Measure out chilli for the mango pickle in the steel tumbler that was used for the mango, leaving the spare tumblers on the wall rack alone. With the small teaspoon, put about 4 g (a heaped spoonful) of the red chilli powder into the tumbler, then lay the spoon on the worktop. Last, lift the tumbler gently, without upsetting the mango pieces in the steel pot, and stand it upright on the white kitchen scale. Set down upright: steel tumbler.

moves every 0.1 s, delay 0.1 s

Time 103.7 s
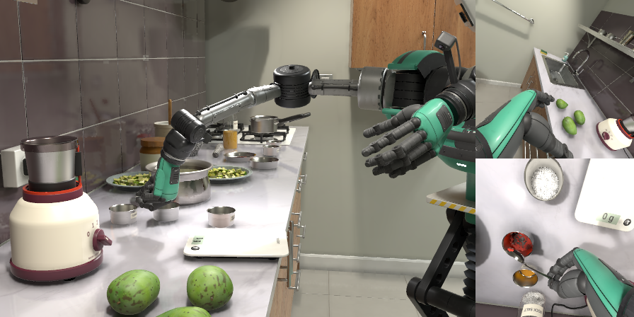C511 R444583560418545536533588467000t515541624i523553625m507553626r490543555l478542551e535520598 L555535467413543525521485597096t515512623i521394624m504394625r487393622l472396602e647562430

R504493499484490495500
R504493501484490495500
R504493503484490494500
R505493506484490494500
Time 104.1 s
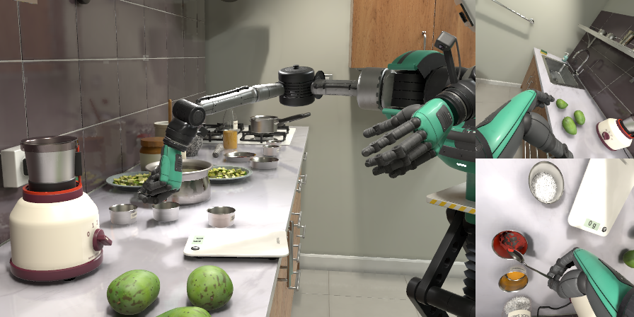C511 R445580559418556513545577454000t515541624i523553625m507553626r490543555l478542551e538520607 L555535467413543525521485597096t515512623i521394624m504394625r487393622l472396602e646562430

R505492508484491494500
R505492509484491495500
R505492509484490495500
R505493509484490495500
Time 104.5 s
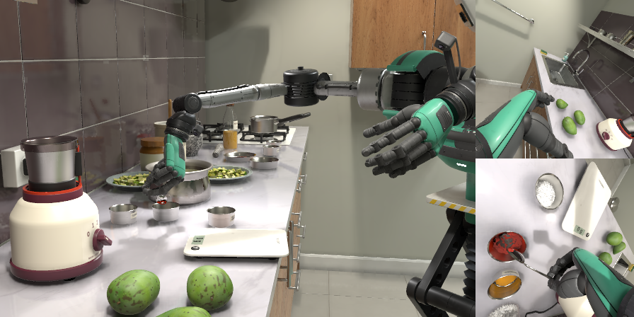C511 R448577562423563487558559444000t515541624i523553625m507553626r490543555l478542551e543522615 L555535467413543525521485597096t515512623i521394624m504394625r487393622l472396602e646562430

R505492509484490495500
R505492509484490494500
R505492509484490494500
R505494507485491495500
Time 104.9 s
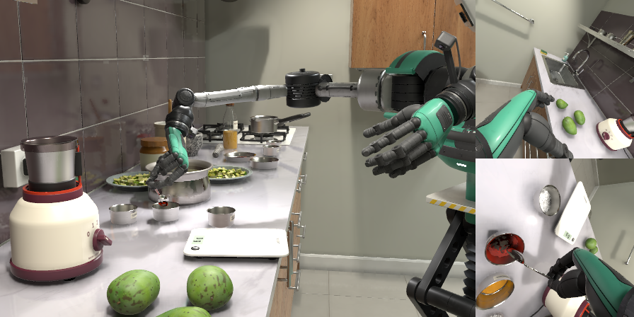C511 R450573565432562462570542442000t515541624i523553625m507553626r490543555l478542551e543523616 L555535467413543525521485597096t515512623i521394624m504394625r487393622l472396602e646562430

R505497507486491496500
R506503507490493497500
R506508506493496498500
R506512505t503516494m499493496
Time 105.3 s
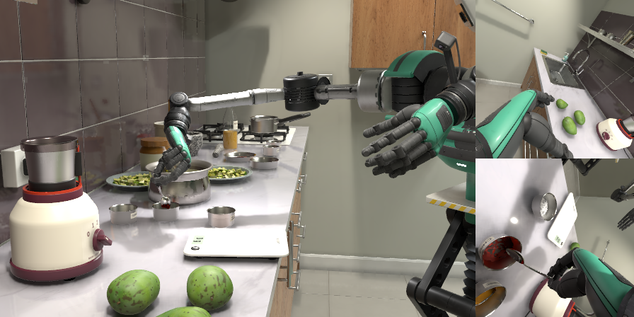C511 R452573566438559448577530443000t515541624i523553625m507553626r490543555l478542551e542525614 L555535467414543525521485597096t515512623i521394624m504394625r487393622l472396602e646562430

R505511504499499499500
R503507502
hold
hold
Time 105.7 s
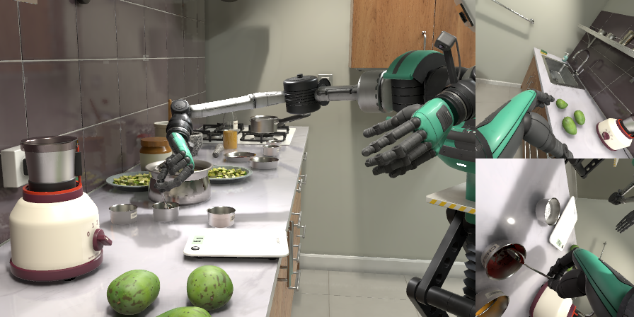C511 R453577568439558446578528444000t515541624i523553625m506553625r490543555l478542551e543526615 L555535467413543525521485597096t515512623i521394624m504394625r487393622l472396602e646562430

hold
hold
hold
hold
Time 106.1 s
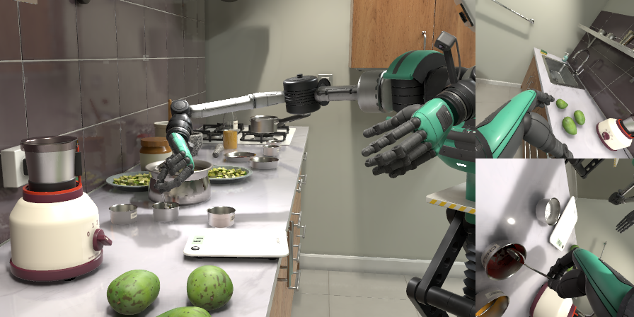C511 R453577568439558446578528444000t515541624i523553625m506553625r490543555l478542551e543526615 L555535467413543525521485597096t515512623i521394624m504394625r487393622l472396602e646562430

hold
hold
hold
hold
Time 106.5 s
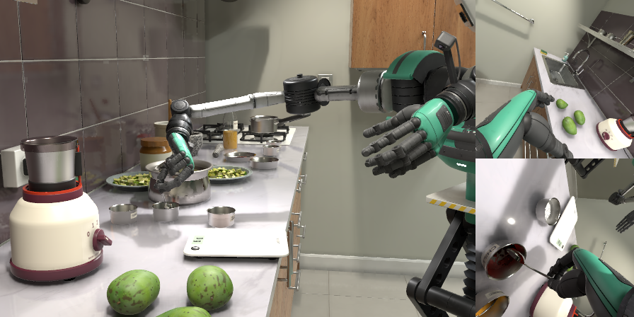C511 R453577568439558446578528444000t515541624i523553625m506553625r490543555l478542551e543526615 L555535467413543525521485597096t515512623i521394624m504394625r487393622l472396602e646562430

hold
hold
hold
hold
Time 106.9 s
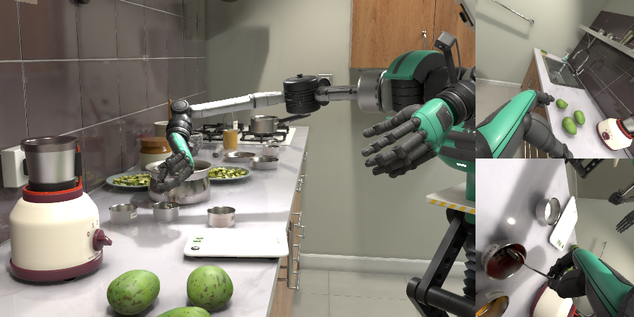C511 R453577568439558446578528444000t515541624i523553625m506553625r490543555l478542551e543526615 L555535467413543525521485597096t515512623i521394624m504394625r487393622l472396602e646562430

hold
hold
hold
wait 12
R501502500501500501500
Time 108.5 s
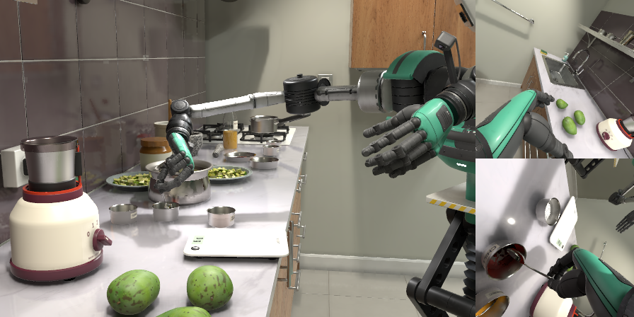C511 R453577568439558446578528444000t515541624i523553625m506553625r490543555l478542551e543526615 L555535467413543525521485597096t515512623i521394624m504394625r487393622l472396602e646562430

R501505499503500503500
R501508498507500507500
R502509496510500510500t501516494
R503509495512500512500
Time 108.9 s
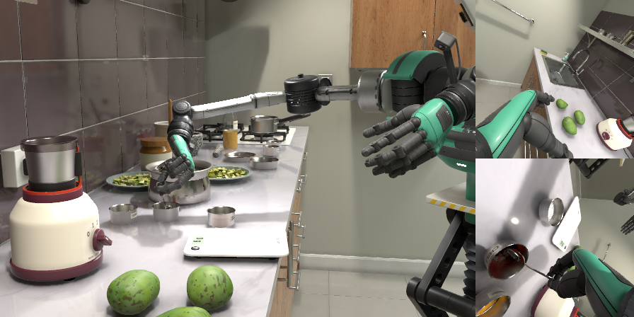C511 R453580567436558450576537446000t515541624i523553625m506553625r490543555l478542551e545526618 L555535467414543525521485597096t515512623i521394624m504394625r487393622l472396602e646562430

R503509495513500513500
R502507496511500512500
R501505497508500510500
R501503498505500506500
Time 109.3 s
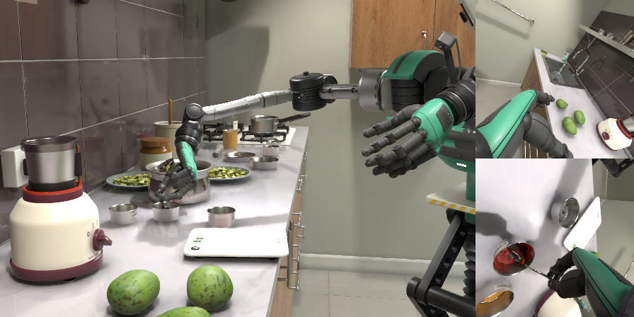C511 R454583566427554458568555452000t515541624i523552625m506553625r490543555l478542551e548525622 L555535467413543525521485597096t515512623i521394624m504394625r487393622l472396602e646562430

hold
hold
hold
hold
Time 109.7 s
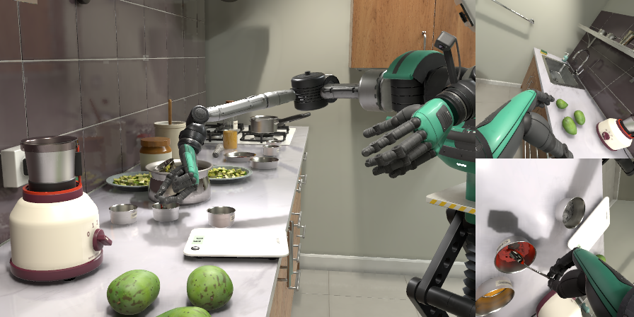C511 R454584565424552460565561455000t515541624i523552625m506553625r490543555l478542551e549525623 L555535467413543525521485597096t515512623i521394624m504394625r487393622l472396602e646562430

hold
hold
hold
hold
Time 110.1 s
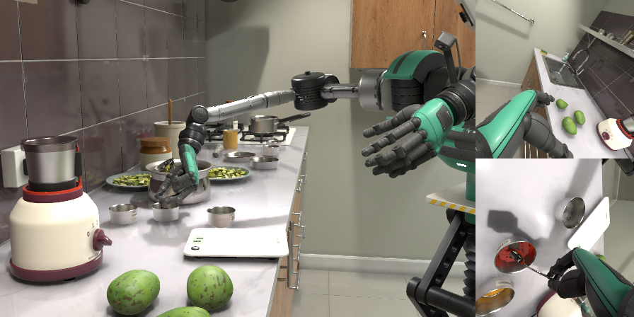C511 R454583565424552460565561455000t515541624i523552625m506553625r490543555l478542551e549525623 L555535467413543525521485597096t515512623i521394624m504394625r487393622l472396602e646562430

hold
hold
hold
hold
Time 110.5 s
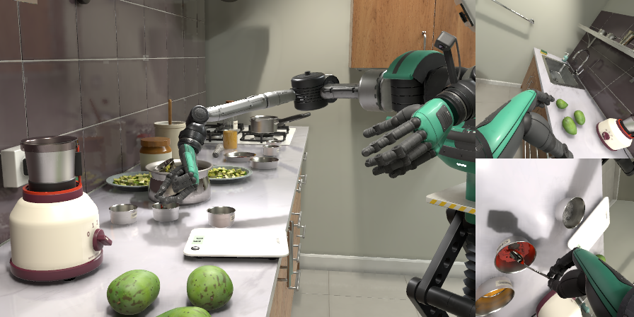C511 R454584565424552460565561455000t515541624i523552625m506553625r490543555l478542551e549525623 L555535467413543525521485597096t515512623i521394624m504394625r487393622l472396602e646562430

hold
hold
hold
hold
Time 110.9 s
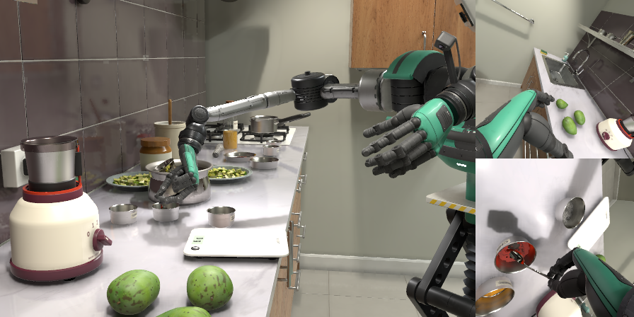C511 R454584565424552460565561455000t515541624i523552625m506553625r490543555l478542551e549525623 L555535467413543525521485597096t515512623i521394624m504394625r487393622l472396602e646562430

hold
hold
hold
hold
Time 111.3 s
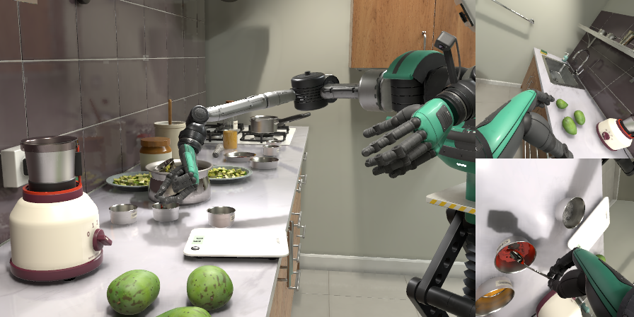C511 R454584565424552460565561455000t515541624i523552625m506553625r490543555l478542551e549525623 L555535467413543525521485597096t515512623i521394624m504394625r487393622l472396602e646562430

hold
hold
hold
Rt503516494
